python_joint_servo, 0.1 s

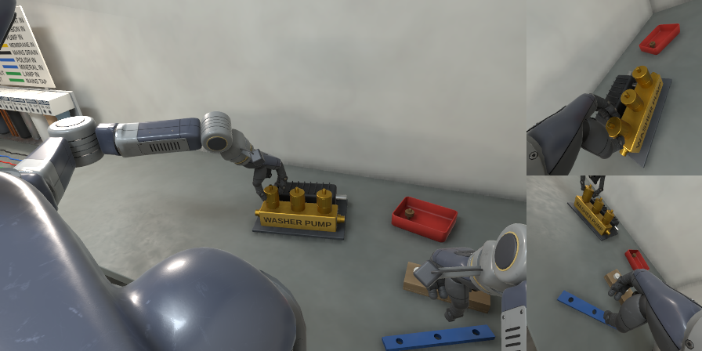R joints 83 60 -70 103 78 -80 -23, 447 -338 96, 0 0 -100, 84 54 0, 27, tips 15 26 124, 24 68 126, 6 68 125, -10 40 67, -21 39 60. L joints 33 89 -93 85 66 -58 41, 596 92 105, 0 0 -100, -95 32 0, 30, tips 15 -25 124, 24 -71 125, 6 -70 125, -9 -40 59, -21 -40 54. Torso joints 589. Base. Camera -1 -334 594, 69 51 -51, 54 -84 -11
right.servo_j([1.457, 1.053, -1.216, 1.793, 1.358, -1.389, -0.401])
right.gripper.move(0.027)
right.move_thumb(0.015, 0.026, 0.124)
right.move_index(0.024, 0.068, 0.126)
right.move_middle(0.006, 0.068, 0.125)
right.move_ring(-0.010, 0.040, 0.067)
right.move_little(-0.021, 0.039, 0.060)
left.servo_j([0.574, 1.561, -1.615, 1.481, 1.156, -1.005, 0.711])
left.gripper.move(0.030)
left.move_thumb(0.015, -0.025, 0.124)
left.move_index(0.024, -0.071, 0.125)
left.move_middle(0.006, -0.070, 0.125)
left.move_ring(-0.009, -0.040, 0.059)
left.move_little(-0.021, -0.040, 0.054)
torso.move(0.589)
base.move(0.000, 0.000, 0.000)

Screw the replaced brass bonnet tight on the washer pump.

right.servo_j([1.455, 1.062, -1.209, 1.795, 1.365, -1.395, -0.396])
right.gripper.move(0.026)
right.move_thumb(0.015, 0.026, 0.125)
right.move_index(0.023, 0.068, 0.126)
right.move_little(-0.021, 0.039, 0.059)
left.servo_j([0.615, 1.532, -1.566, 1.397, 1.445, -0.926, 0.148])
left.gripper.move(0.015)
left.move_thumb(0.016, -0.042, 0.120)
left.move_index(0.023, -0.061, 0.123)
left.move_middle(0.006, -0.060, 0.122)
left.move_ring(-0.010, -0.041, 0.057)
left.move_little(-0.021, -0.041, 0.052)
torso.move(0.585)
